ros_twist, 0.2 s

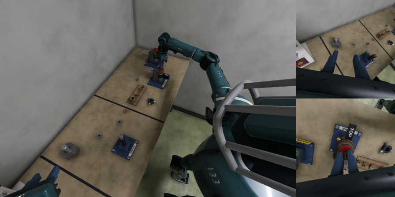R 423 -610 170, 0 0 -100, -40 92 0, 12. L 587 202 366, 46 -54 -71, -76 -64 -1, 40. Base. Camera 287 171 819, 17 -58 -80, -96 -29 0

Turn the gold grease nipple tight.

right_twist: {linear: {x: 0.002, y: 0.001, z: 0.000}, angular: {x: 0.00, y: 0.00, z: -0.01}}
right_gripper: {position: 0.022}
left_twist: {linear: {x: 0.000, y: 0.000, z: 0.000}, angular: {x: 0.00, y: 0.00, z: 0.00}}
left_gripper: {position: 0.040}
cmd_vel: {linear: {x: 0.000, y: 0.000}, angular: {z: 0.00}}
